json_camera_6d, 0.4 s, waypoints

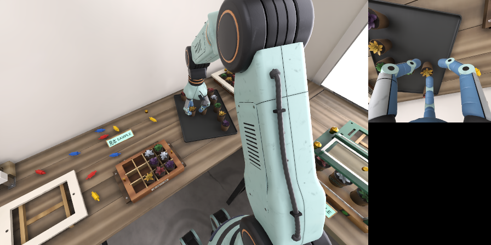R 45 -63 778, 0 63 77, -98 -15 12, 42, tips 0 -29 146, 25 14 147, -26 15 146. Base. Camera 657, 0 -63 -78
{"arm": {"position": [0.045, -0.063, 0.778], "rotation": [-0.189, 0.759, -0.623, -0.982, -0.149, 0.116], "gripper": 0.042, "thumb": [0.000, -0.029, 0.146], "index": [0.025, 0.014, 0.147], "middle": [-0.026, 0.015, 0.146]}, "base": [0.000, 0.000, 0.000]}

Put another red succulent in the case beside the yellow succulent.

{"arm": {"position": [0.117, -0.162, 0.861], "rotation": [-0.189, 0.764, -0.616, -0.982, -0.150, 0.115], "gripper": 0.042, "thumb": [0.000, -0.030, 0.146], "index": [0.024, 0.014, 0.147], "middle": [-0.026, 0.015, 0.146]}, "base": [0.000, 0.000, 0.000]}
